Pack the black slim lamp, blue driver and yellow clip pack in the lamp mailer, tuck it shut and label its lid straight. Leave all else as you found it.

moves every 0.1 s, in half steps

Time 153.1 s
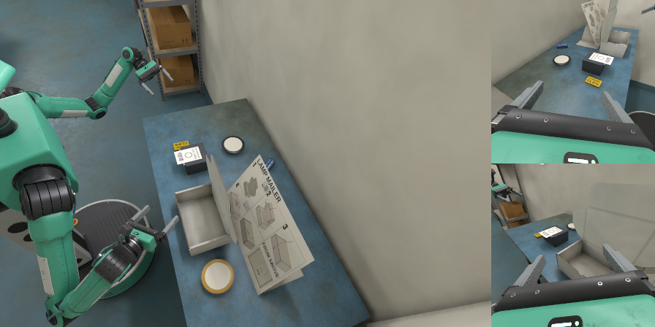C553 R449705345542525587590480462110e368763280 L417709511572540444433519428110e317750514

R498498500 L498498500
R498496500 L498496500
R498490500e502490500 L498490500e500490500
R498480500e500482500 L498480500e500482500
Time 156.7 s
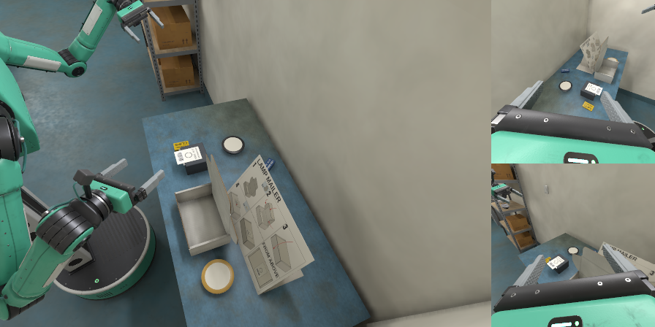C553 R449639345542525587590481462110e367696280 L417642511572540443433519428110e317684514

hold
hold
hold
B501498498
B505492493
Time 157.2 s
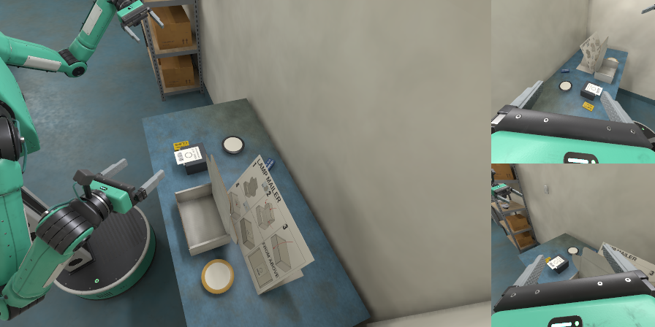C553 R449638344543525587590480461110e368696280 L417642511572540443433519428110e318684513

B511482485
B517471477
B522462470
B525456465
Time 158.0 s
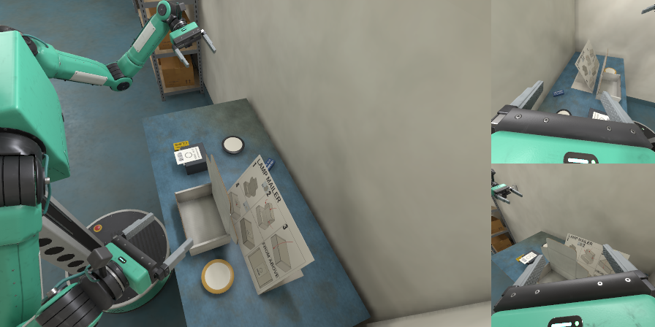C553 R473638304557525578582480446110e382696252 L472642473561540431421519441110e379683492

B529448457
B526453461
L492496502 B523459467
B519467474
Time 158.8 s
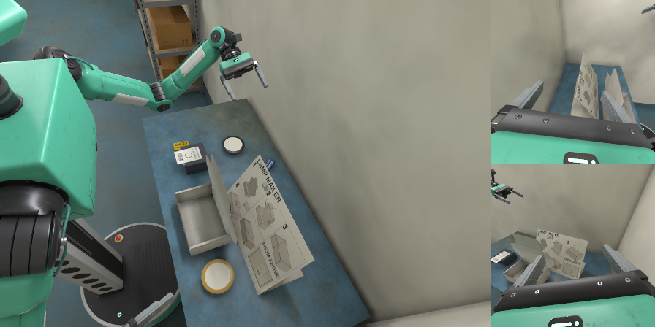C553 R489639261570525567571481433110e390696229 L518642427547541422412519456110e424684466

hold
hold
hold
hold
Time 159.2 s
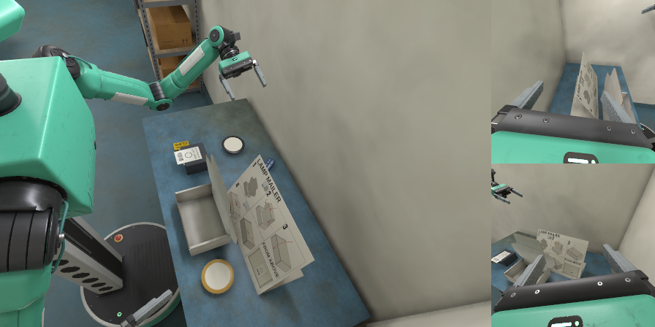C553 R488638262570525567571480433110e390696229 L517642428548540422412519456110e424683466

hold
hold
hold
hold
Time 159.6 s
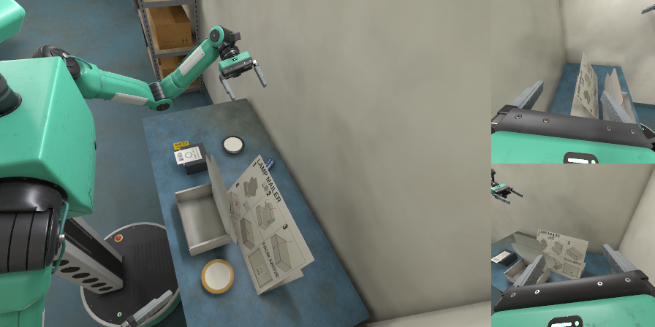C553 R489638261570525567571480433110e390696229 L517642428548540422412519456110e424683466

E505501
E525506
E557512
E590519
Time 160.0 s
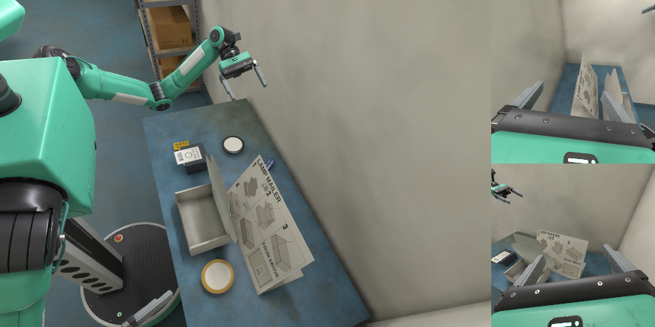C553 R489638261570525567571481433110e390696229 L517642428548540422412519456110e424683466

E614525
E623527
E616526
E593520
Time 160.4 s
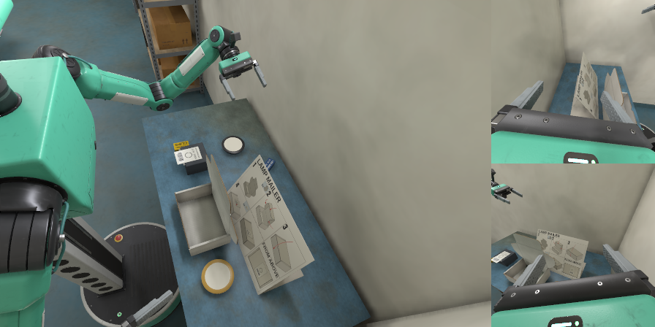C553 R489638261570525567571480433110e390696229 L517642428548540422412519456110e424683466

E558513
hold
hold
hold
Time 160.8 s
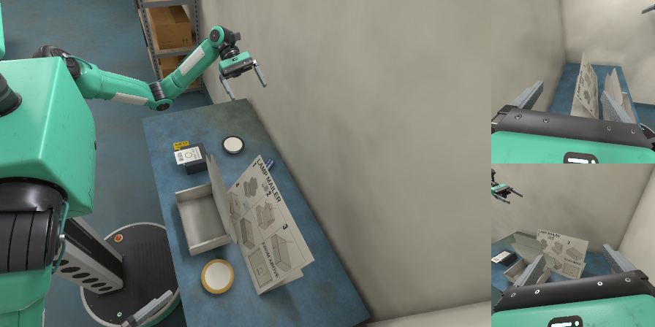C553 R489638261570525567571480433110e390696229 L517642428548540422412519456110e424683466

hold
hold
hold
R500514507498498503500 L493514505505500499500
R507532516492496509496 L488534514515498495489
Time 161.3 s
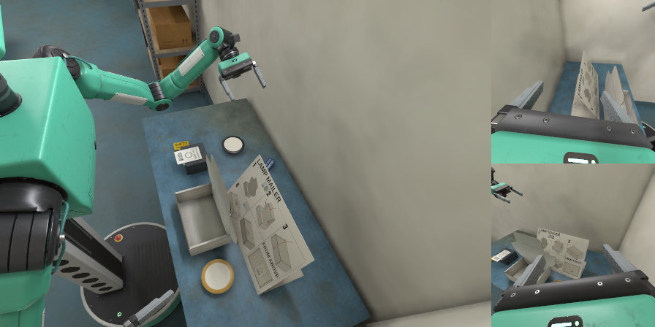C553 R489641262569527567572481434110e390696229 L516644429548543423412521456107e423684466

R513558529486492517500 L478564526526498492500
R521584540480490523460 L470590536537498492460
R525600545476490525460 L468606544543498493460
R526604547475490527460 L466612547545500494460
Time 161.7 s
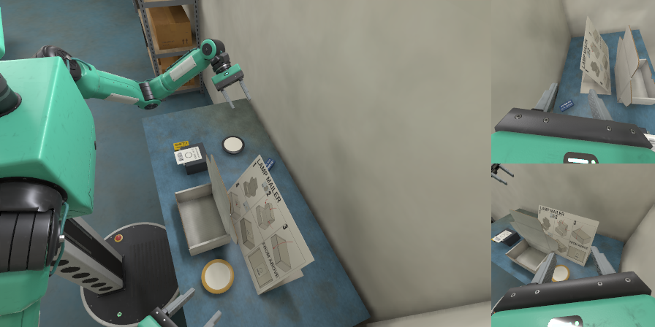C553 R495660271557549566580485442056e390692224 L510665437552560439415538464056e410688471

R525606552473490526460 L467616548546504497460
R524604553474492524460 L469614549547506499469
R523600555475494523474 L471612550545510498500
R520594560477498519500 L470610552539512497500
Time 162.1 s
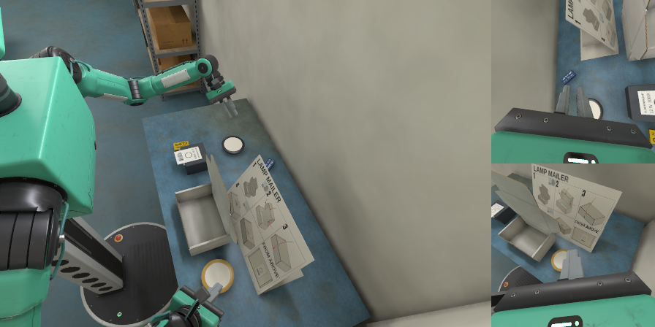C553 R501684284543570558586490449000e400686216 L504691448550576459414549485014e395689476

R513580570485502514500 L471608555530512488500
R505562575492508509500 L471604555524514479500
R501542574503510506500 L465598552517514471500
R500528572510508506500 L462594550514512464500
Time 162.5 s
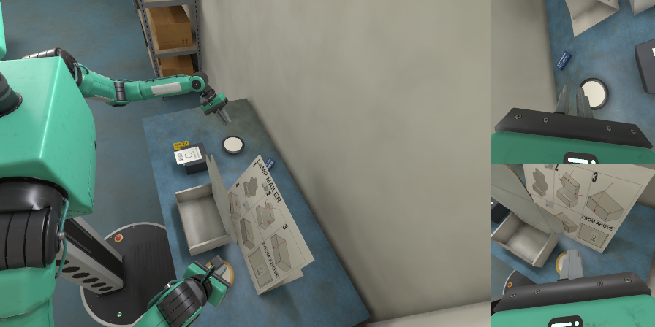C553 R503697300540574554583495445000e410690218 L497714460560572466424565503014e376692476

R504524553509502508500 L459594548514510464500
R507522532505496507500 L457594542513508466500
R505514512 L459592539514506469500
L461586535515504474500
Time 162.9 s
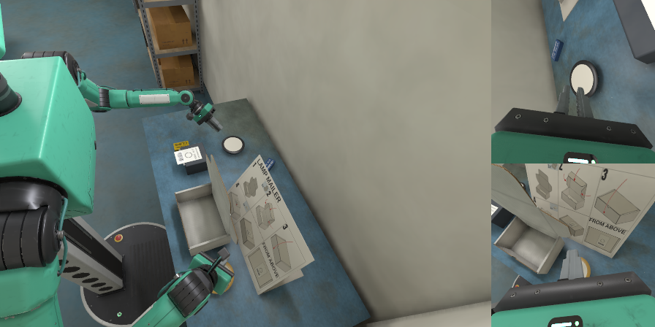C553 R504701306536574556584500446000e414694223 L488735470575559469443581514014e357696470

R497498498500500500500 L473564523513502482500
R497498501 L486542513509500489500
L494520506
L497506501
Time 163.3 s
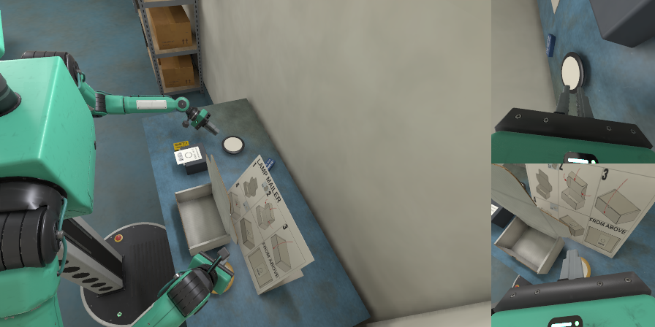C553 R504701306536574556584500446000e414694223 L485743473579555472448584519014e353699465

hold
hold
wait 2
R497498498 L498496499
hold
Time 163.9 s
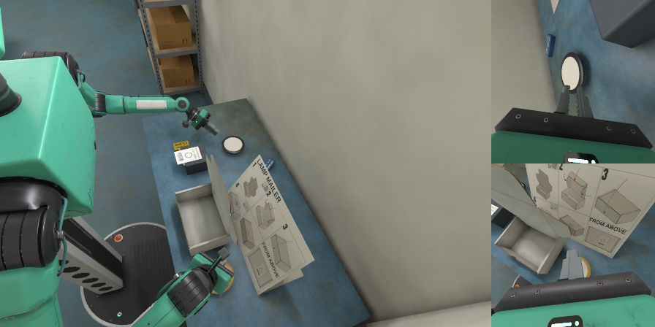C553 R504701306536574556584500446000e414694223 L485743472579555472448583519014e353698465

hold
hold
L505512496
L514528492
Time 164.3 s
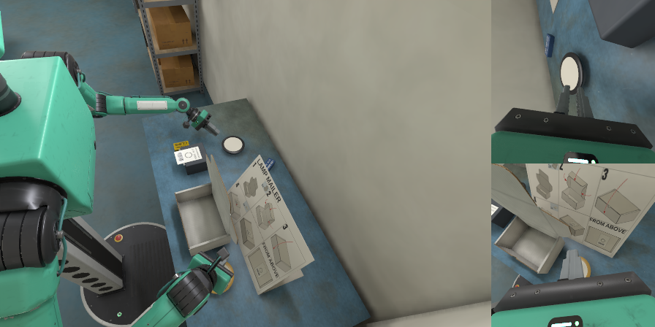C553 R504701306536574556584500446000e414694223 L486745472578555472448583519014e354699464

R499498497 L520534489
L524534491
L521528491
L521518491
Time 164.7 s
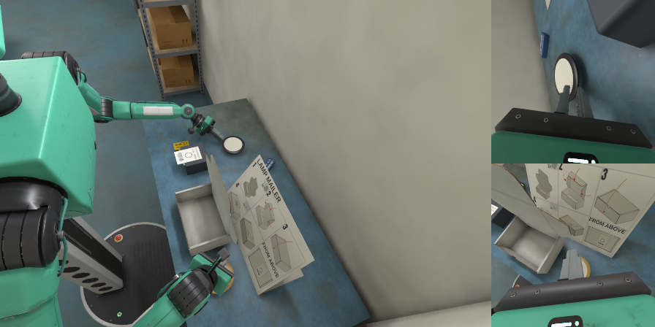C553 R504701306536574556584500446000e414694223 L491752470579555472448583519014e360702461

L516512493
L513508494
L513506494
L510506494
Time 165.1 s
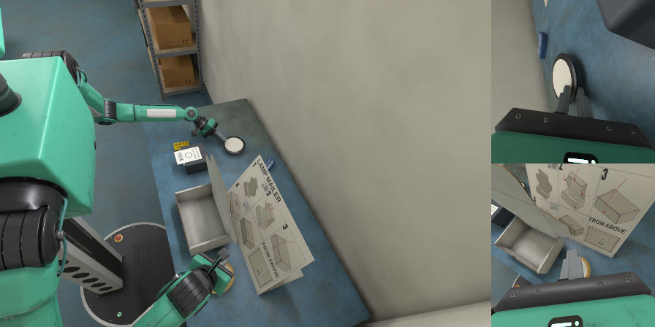C553 R504701306536574556584500446000e414694223 L494755469579555472448583519014e364704459

L509506496
L506504497
L501502498
L498502499500502500486
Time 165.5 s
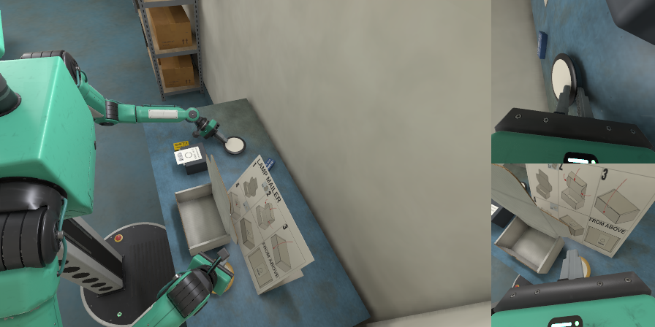C553 R504701306536574556584500446000e414694223 L496755468579555472448584519014e366704459

hold
L498502499500500500500
hold
L499500497
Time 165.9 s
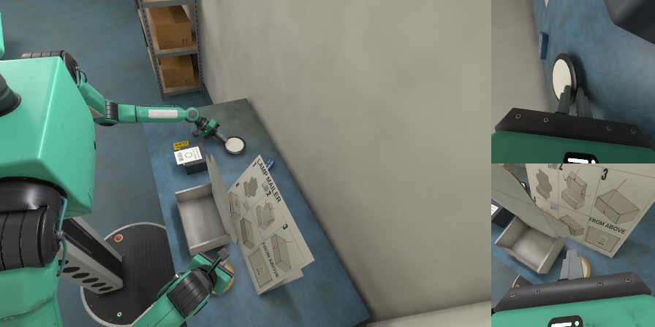C553 R504701306536574556584500446000e414694223 L496755468579554471449584519011e366705459

L499488497
L499474497
L499462497
L501452498
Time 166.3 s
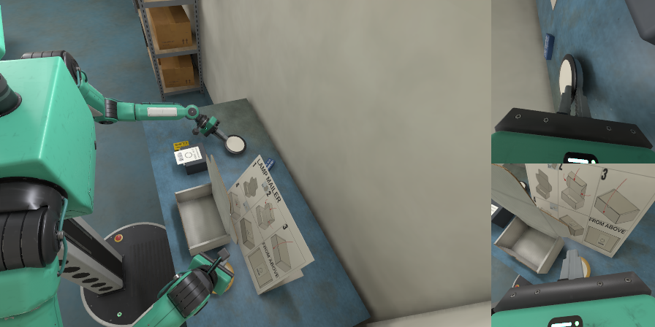C553 R504701306536574556584500446000e414694223 L496750468579554471449584518008e365703460

L504444498
L506438497
L512434495
L517430494
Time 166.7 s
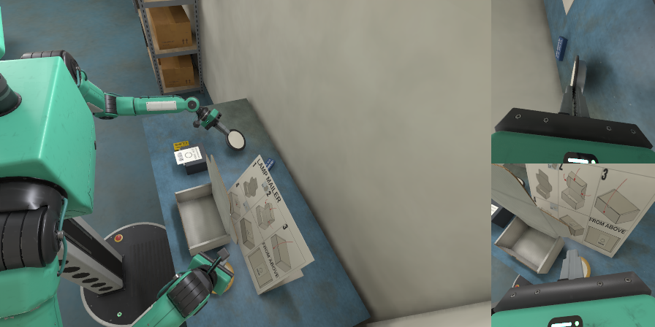C553 R504701306536574556584500446000e414694223 L499735467579555471448584519004e364701465

L514438492
L510452494
L506472497
hold
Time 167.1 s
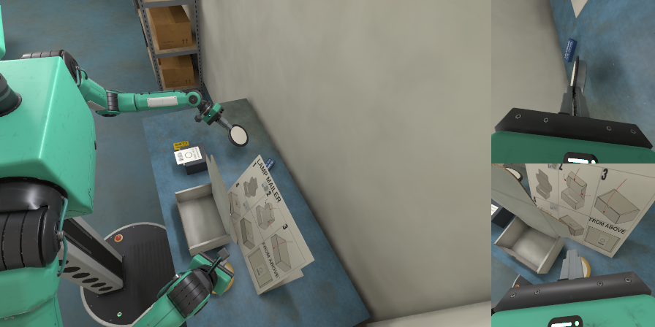C553 R504701306536574556584500446000e414694223 L501727466578555471448583519004e367699467

L498496499
hold
L497496498
L490486494498500503500
L479472488496502507500
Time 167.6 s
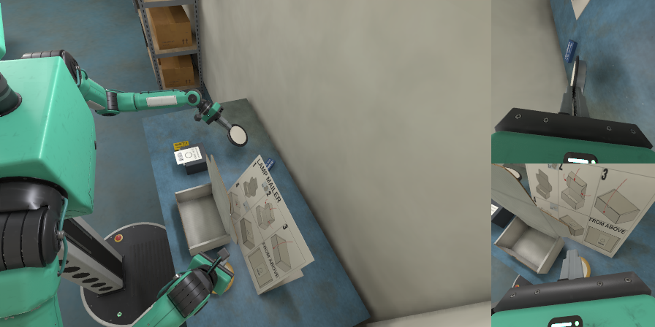C553 R504701306536574556584500446000e414694223 L500726466578556471447583518004e366699468

L454462468493508517500
L428460449491510527500
L416462430491512532500
L413468419492514530500
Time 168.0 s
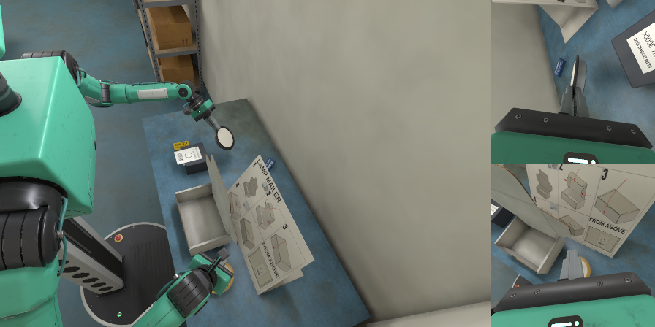C553 R504701306536574556584500446000e414694223 L485717453562568461432571518004e360693474

L416472410493516528500
L423476405494516527500
L431478400496516523500
L437482394499518518500
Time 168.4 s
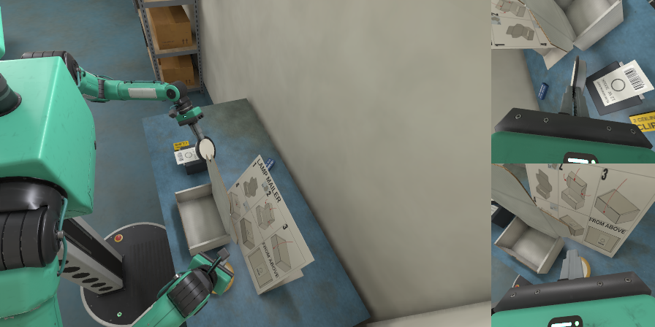C553 R504701306536574556584500446000e414694223 L469712432543577453422558524004e356689477

L448484391501518514500e522518485
L458484385500520512500
L471486382501520505500
L482486383502522501500
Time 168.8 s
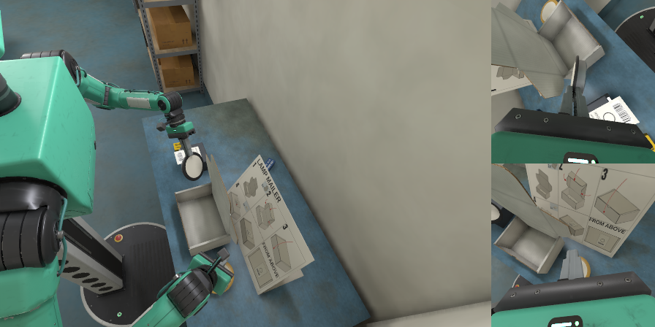C553 R504701306536574556584500446000e414694223 L461710407531581449423552537004e363694473

L492488382501524498500
R497498501 L504490382503524495500
L516490384505524491500
L526490388506524490500
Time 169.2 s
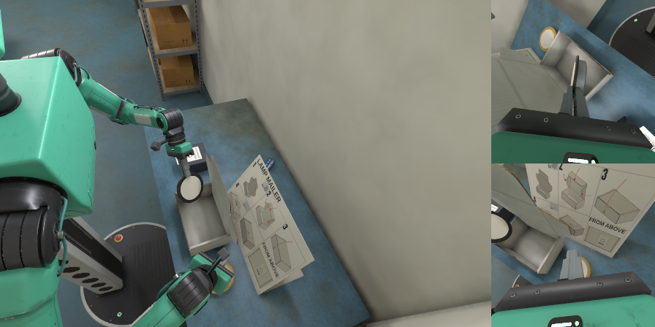C553 R504701306536574556584500446000e414694223 L463708380524581447434554552004e381703461

L534492393510524487500
L543492398512526484500
L550494409514526483500
L552496422518524485500
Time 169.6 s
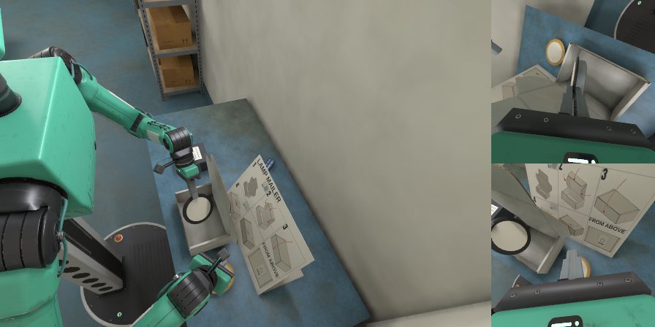C553 R504701306536574556584500446000e414694223 L474707358524584452452553570004e404706446

L540500447515518490500
L523504472510510494500
L508502491505504496500
L500498500
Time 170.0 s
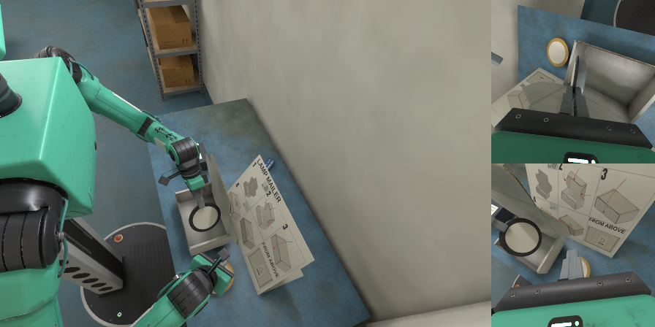C553 R504701306536574556584500446000e414694223 L479708352524587456459550577004e415704439

hold
hold
hold
hold
hold
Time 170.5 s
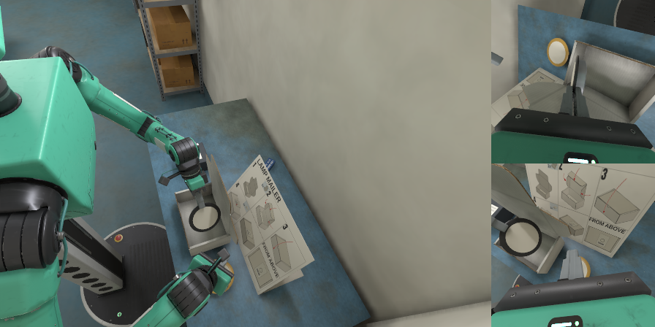C553 R504701306536574556584500446000e414694223 L479708352524587456459550576004e415705439

L495498504
hold
hold
R497498501
hold
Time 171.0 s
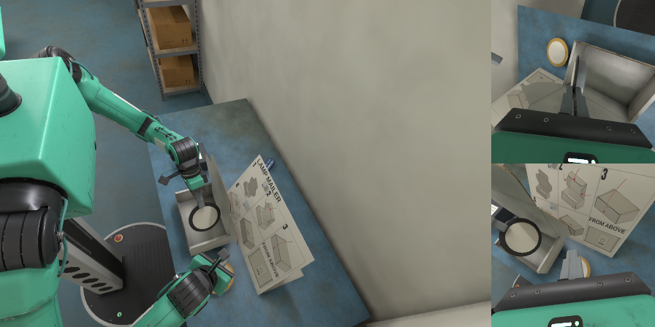C553 R504701306536574556584500446000e414694223 L479708353524587456459550576004e414705440

L498504499500498500500
L500518496500494500500
L503538490498488499500
L503554488498484499500
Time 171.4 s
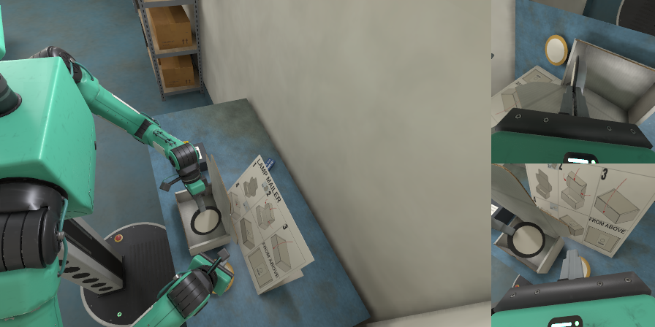C553 R504701306536574556584500446000e414694223 L480715351527587458454550573004e412706438

L502564489500486500500
L502566492500488500500
L501564494498490499500
L499558497
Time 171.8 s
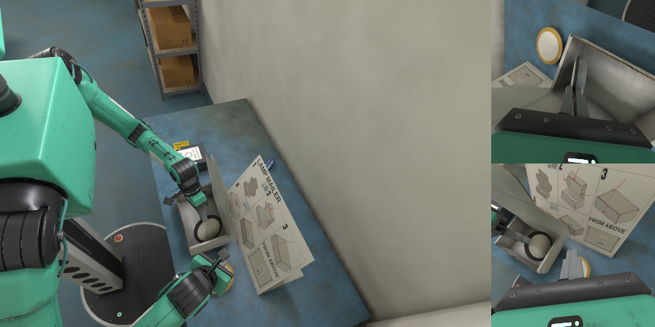C553 R504701306536574556584500446000e414694223 L481730349530587460448550569004e404710435

L493546508500498500500
L485528519
L479520525500500500510
L478522526500500500504e478498529
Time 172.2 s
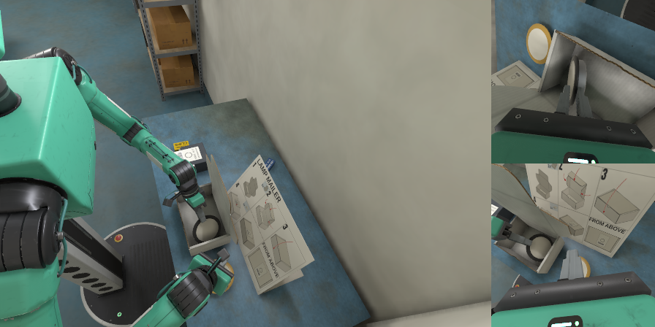C553 R504701306536574556584500446000e414694223 L478737352530586460448550569011e398711438

L481528526502500501497
L483528522
L485530519500500500504
L486534517
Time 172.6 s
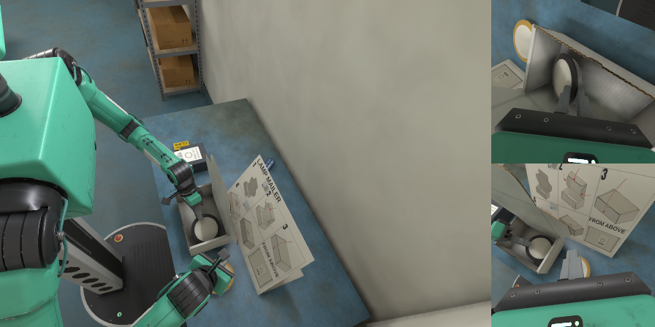C553 R504701306536574556584500446000e414694223 L475744357530587460448550569013e393711443

L490534513500500500504
L492536509
L493532508500500500506
L495526504
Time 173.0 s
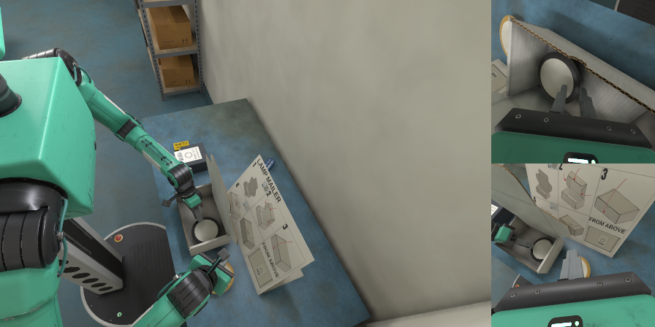C553 R504701306536574556584500446000e414694223 L473751359530587460448550569023e390711444

L496518502500500500504
L497510501
L497504501
L497502501
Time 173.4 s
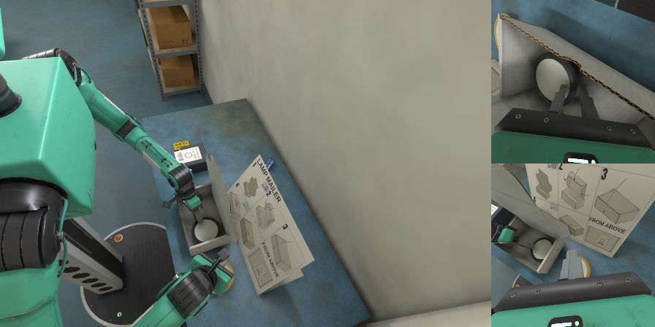C553 R504701306536574556584500446000e414694223 L473754359530587460448550569027e389711443

L499502502498500499504
L499500502
hold
hold
L493480508
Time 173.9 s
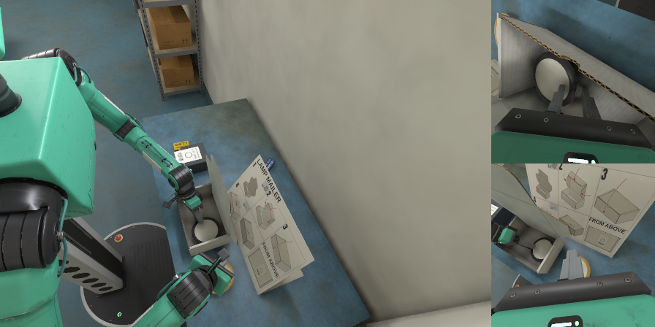C553 R504701306536574556584500446000e414694223 L473754359530586460448550569031e389711444

L488460514
L488436514
L491418511e519490515
L494410506e528488512
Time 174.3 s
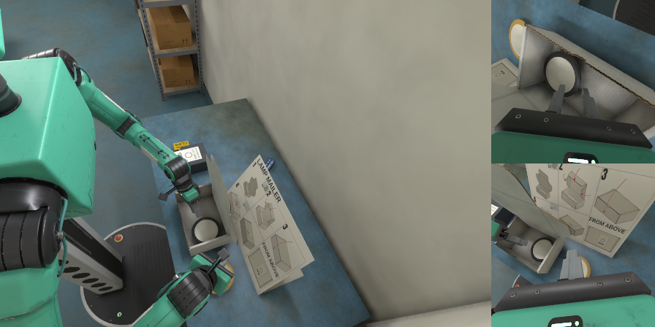C553 R504701306536574556584500446000e414694223 L472743361530586460448550569031e389710447

L495414504e529490505
L494428506e522492506
L489440515499500497500e511492513
L483444541493500492500
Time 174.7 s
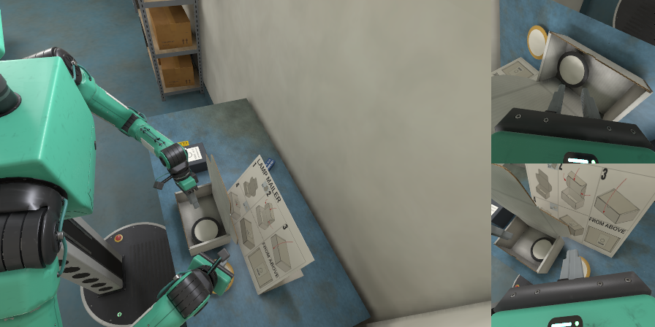C553 R504701306536574556584500446000e414694223 L470724363531586460448551569031e394708449

L476444569488500489540
L476442593484496488540
L483442606478492490540
L497448609473488494540
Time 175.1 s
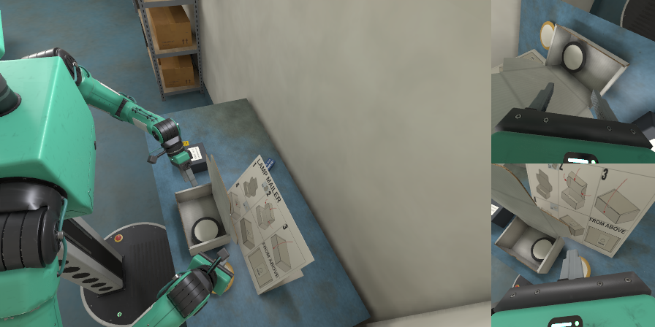C553 R504701306536574556584500446000e414694223 L466712382539578451451563560080e379699467

L514456612471482502531
L537470607470476512500
L559484601466470522500
L580500590467464529500
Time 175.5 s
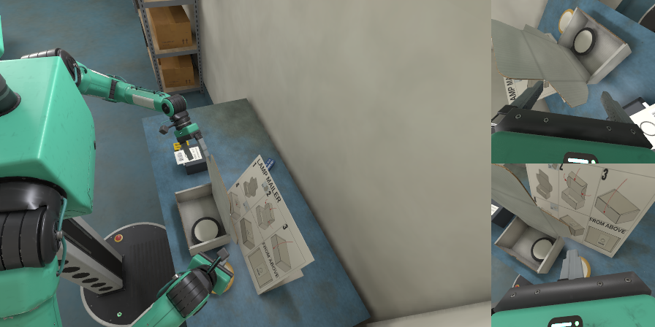C553 R504701306536574556584500446000e414694223 L474705406543569441436569534110e371688480

L592516576470460536500
L599528560472458540500
L605536549476456542500
L607544539479454541500
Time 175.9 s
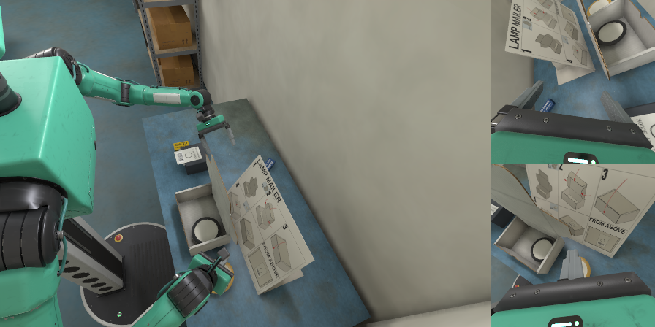C553 R504701306536574556584500446000e414694223 L496711421542568440413549496110e385692475

L607550534482452538500
L607556530485450538500
L608558528487446534500
L607560527487444530500
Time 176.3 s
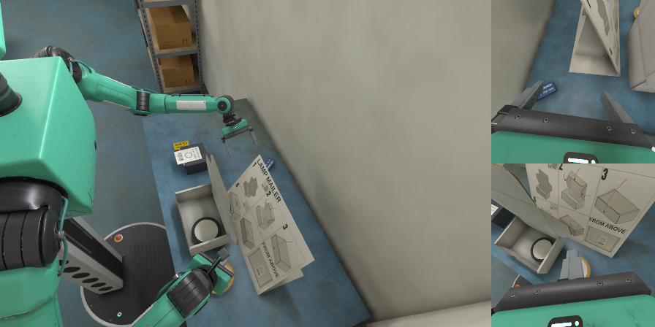C553 R504701306536574556584500446000e414694223 L517722427542572445411523462110e405695465

L604564528488442525500e582498450
L596564530491440520500
L585560533494444515500
L558546524498458508500
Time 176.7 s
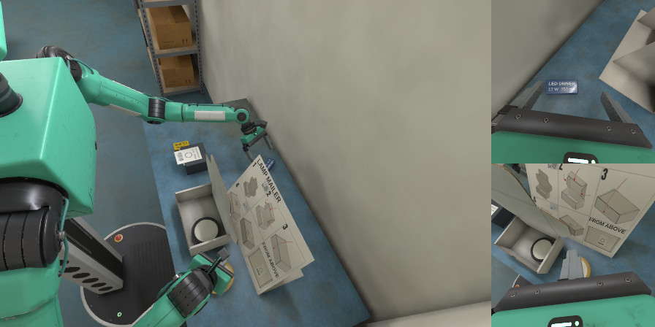C553 R504701306536574556584500446000e414694223 L542738434551576459437501423110e421694454

L531532514501474503500
L512516507
L502502504501496498500
hold
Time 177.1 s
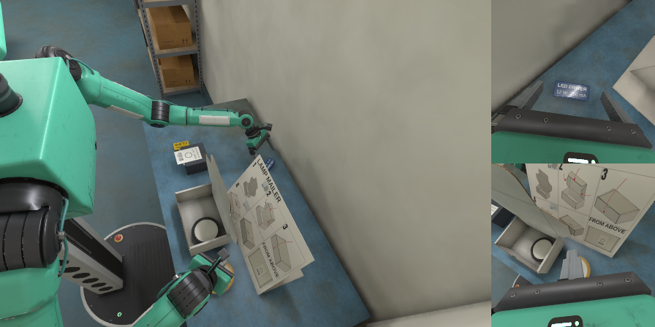C553 R504701306536574556584500446000e414694223 L547742436554576465446500416110e424694451

hold
L498514499
L502532497
L506546494
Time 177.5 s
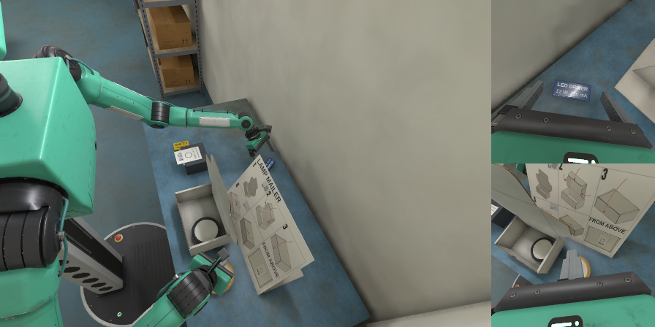C553 R504701306536574556584500446000e414694223 L547745436554576465446500416110e425694449

L508550493
L508542493
L507532492
L502518497
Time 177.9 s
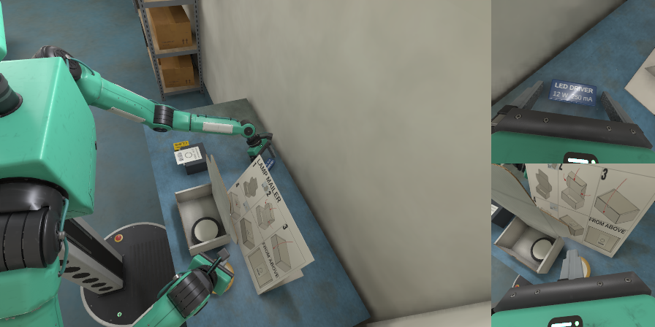C553 R504701306536574556584500446000e414694223 L549756434554576465446500416110e429694445

L500508500
L499504502
L500502500500500500468
hold
